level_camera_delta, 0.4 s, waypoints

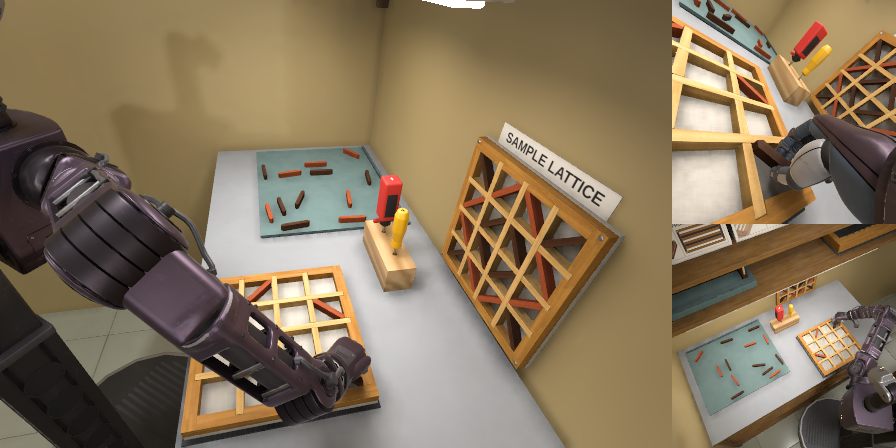R 39 573 319, 10 98 15, 52 -18 83, 8, tips 12 30 105, 19 51 105, 5 51 105, -8 36 48, -18 35 44. Base. Camera 614, 3 61 79, 100 -5 0

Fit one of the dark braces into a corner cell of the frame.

R501505503484500511492t500506498i500497499m500496499r500500500l501499501 B500500500
